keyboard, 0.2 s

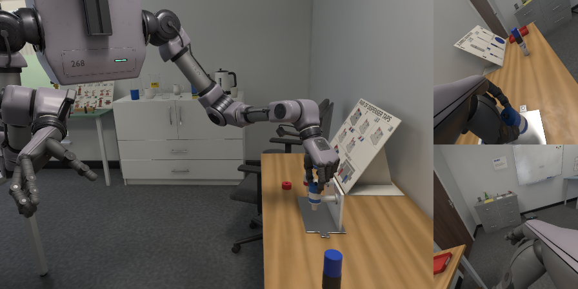R -287 236 530, 64 67 -38, -53 2 -85, 96, tips 15 -12 123, 26 105 124, 5 106 125, -16 106 122, -40 102 103. L 267 403 842, 1 100 0, -31 0 95, 17, tips 18 -23 124, 22 -66 125, 5 -45 63, -12 -43 56, -28 -40 51. Base. Camera 525, -1 30 95, 100 5 0

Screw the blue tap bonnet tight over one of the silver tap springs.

L> x16
